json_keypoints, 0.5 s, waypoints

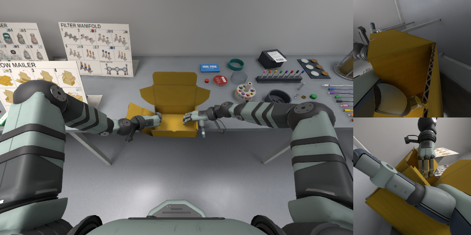R 535 -77 812, 5 29 -96, 14 95 29, 68, tips 100 -4 39, 17 77 105, 4 77 105, -10 77 102. L 560 105 840, 81 -5 -58, 9 99 5, 0, tips 12 -34 105, 18 -44 105, 4 -43 105, -11 -40 102. Base. Head 0 55. Camera 126 0 1465, 57 0 -82, 0 -100 0
{"right": {"points": [529.1, -112.0, 927.1, 528.5, -118.9, 799.5, 541.0, -35.8, 825.2], "thumb": [99.9, -3.7, 38.6], "index": [17.3, 76.6, 105.4], "middle": [4.0, 76.8, 104.7], "ring": [-10.3, 77.4, 102.3]}, "left": {"points": [463.1, 110.6, 909.5, 561.4, 114.8, 840.1, 559.6, 94.9, 839.2], "thumb": [12.4, -34.1, 104.5], "index": [17.6, -43.8, 105.2], "middle": [3.8, -42.8, 105.1], "ring": [-10.8, -39.9, 102.4]}, "base": [0.0, 0.0, 0.000], "head": [0.000, 0.960]}

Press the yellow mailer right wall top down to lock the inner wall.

{"right": {"points": [529.5, -112.7, 912.6, 528.4, -119.6, 785.0, 541.1, -36.4, 810.8], "thumb": [99.9, -3.7, 38.5], "index": [17.9, 76.4, 105.6], "middle": [3.9, 77.1, 104.5], "ring": [-10.3, 77.3, 102.4]}, "left": {"points": [463.7, 110.1, 908.2, 561.8, 113.8, 838.4, 559.9, 93.9, 837.5], "thumb": [12.2, -70.1, 82.5], "index": [14.6, -15.1, 85.3], "middle": [4.0, -37.7, 102.6], "ring": [-8.8, -32.0, 98.2]}, "base": [0.2, 0.0, 0.000], "head": [0.000, 0.958]}
